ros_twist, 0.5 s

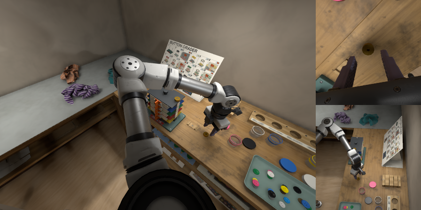R 615 -187 63, -1 0 -100, -89 -45 0, 46. Base. Head 10 47. Camera 248 13 594, 67 11 -73, 17 -99 0

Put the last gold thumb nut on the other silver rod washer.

twist: {linear: {x: 0.000, y: 0.000, z: -0.005}, angular: {x: 0.00, y: 0.00, z: 0.01}}
gripper: {position: 0.046}
cmd_vel: {linear: {x: 0.000, y: 0.000}, angular: {z: 0.000}}
head: {pan: 0.00, tilt: 0.00}
